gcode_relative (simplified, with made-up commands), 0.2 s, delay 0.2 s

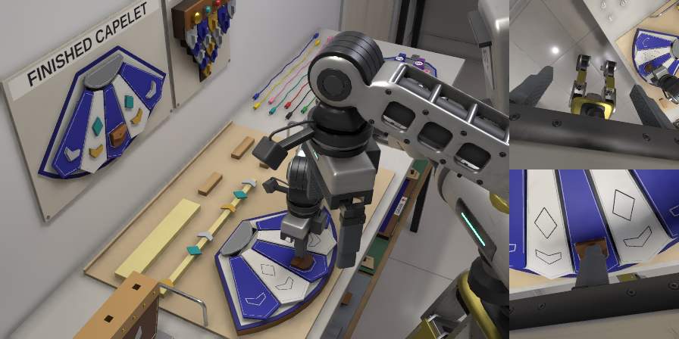R 318 -235 890, 0 0 -100, -64 -77 0, 0. L 393 95 1299, 0 0 -100, 0 -100 0, 110. Base. Camera 587 583 1800, -16 -76 -63, -98 21 0

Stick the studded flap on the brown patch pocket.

T1 G91 G1 X0.0 Y0.1 Z-3.2
